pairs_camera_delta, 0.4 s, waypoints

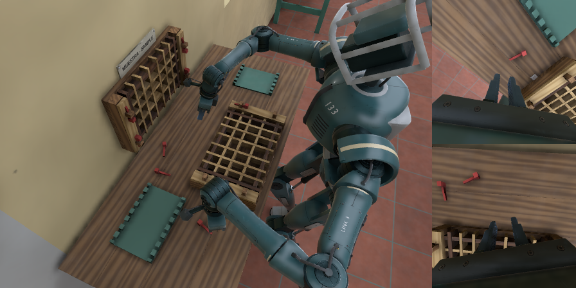R -62 -125 1182, -25 54 80, 9 -81 58, 30. L -5 243 894, -1 58 81, -13 -81 58, 18. Base. Camera 1039, 1 -59 -81

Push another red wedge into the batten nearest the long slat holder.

R: position x=-97 y=+55 z=-7 rotation rx=+0.4 ry=-14.4 rz=+2.1 | L: position x=+0 y=+0 z=+0 rotation rx=+0.1 ry=-0.4 rz=-0.1 | base forward=+0 left=+0 turn_left=+0.0
